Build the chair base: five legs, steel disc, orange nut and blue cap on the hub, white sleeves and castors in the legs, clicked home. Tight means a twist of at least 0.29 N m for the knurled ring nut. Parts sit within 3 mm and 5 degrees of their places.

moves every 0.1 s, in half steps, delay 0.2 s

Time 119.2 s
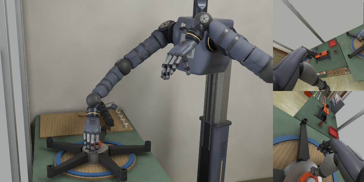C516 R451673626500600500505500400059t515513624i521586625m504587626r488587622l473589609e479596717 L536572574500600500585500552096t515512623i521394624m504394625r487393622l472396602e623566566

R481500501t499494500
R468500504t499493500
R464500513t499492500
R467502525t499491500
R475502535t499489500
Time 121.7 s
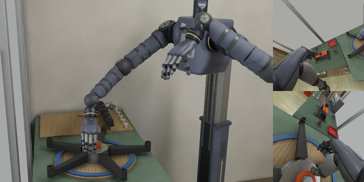C516 R448673626500600500505500400058t514514624i521586625m504587626r488587622l473589609e480595714 L536572574500600500585500552096t515512623i521394624m504394625r487393622l472396602e623565566

R486504540t500489500
R499504543t502487500
R514504543t504488500e484502554
R527502534t506491500e487500552
R533502523e492502546
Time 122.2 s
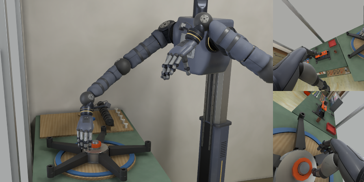C516 R442673633499600500506500400062t510509624i521586625m504587626r488587622l473589609e478596720 L536572574500600500585500552096t515512623i521394624m504394625r487393622l472396602e623565566

R536502511t504498501e495504534
R537502501t503501501e497504520
R534502488t503503501
R529502483t502505500
R518500486t502507500
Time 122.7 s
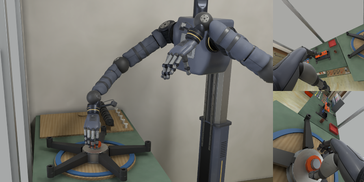C516 R451673639499600500506500400072t516500624i521586625m504587626r488587622l473589609e475596731 L536572574500600500585500552096t515512623i521394624m504394625r487393622l472396602e623565566

Rt501509500
R501500496t500509500
Rt499508500
Rt498508500
Rt498508501
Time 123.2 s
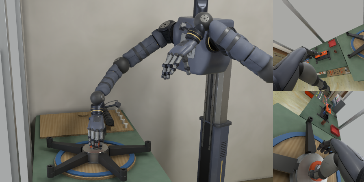C516 R455673637500600500505500400068t518503624i521586625m504587626r488587622l473589609e476596730 L536572574500600500585500552096t515512623i521394624m504394625r487393622l472396602e623566566

R500500492
R504500476t497508500
R503500464
R493500461t495509500
R480500464t494507500
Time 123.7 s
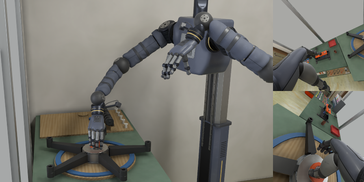C516 R456673635500600500505500400066t519505625i521586625m504587626r488587622l473589609e476596728 L536572574500600500585500552096t515512623i521394624m504394625r487393622l472396602e623566566

R470500472t493504500
R463500482t493501499
R463500493t496498499
R464498505t500495500
R467498514t503494500
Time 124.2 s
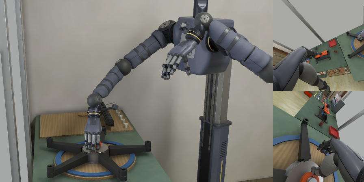C516 R452673626500600500505500400057t514514625i521586625m504587626r488587622l473589609e479596716 L536572574500600500585500552096t515512623i521394624m504394625r487393622l472396602e623566566

R473502526t503493501
R481502534t503492500
R489504534t502490500
R496504522t504488500
Rt505489500
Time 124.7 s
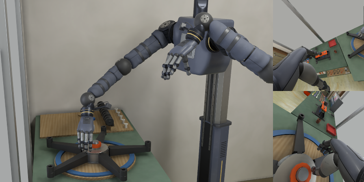C516 R443673630500600500506500400057t513515624i521586625m504587626r488587622l473589609e479595716 L536572573500600500585500552096t515512623i521394624m504394625r487393622l472396602e623566566

Rt506492500
hold
Rt506495500
R505500503t507492500i500503500m500503500r500503500l500503499
R512496511t508493500
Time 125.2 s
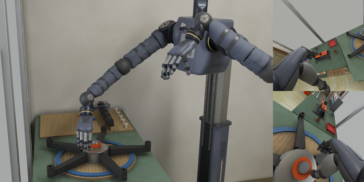C516 R442673632499600500506500400066t512505624i521586625m504587626r488587622l473589609e478595718 L536572574500600500585500552096t515512623i521394624m504394625r487393622l472396602e623566566

R519492521
R524494529t504500500
R524498535t497504500e486498554
R524504535t496506500
R521508530t496505500
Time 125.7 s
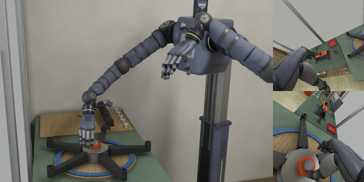C516 R445672636499600500506500400076t520498624i521589625m504589626r488590622l472592608e476596725 L536572574500600500585500552096t515512623i521394624m504394625r487393622l472396602e623566566

R516518519
R507524506
R500518500
hold
hold
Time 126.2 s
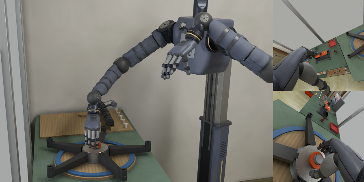C516 R450675643500600500505500400070t515504624i521589625m504589626r488590622l472592608e476597733 L536572574500600500585500552096t515512623i521394624m504394625r487393622l472396602e623565566

hold
hold
hold
Rt500506500i500495500m500495500r500496500l500495501
hold
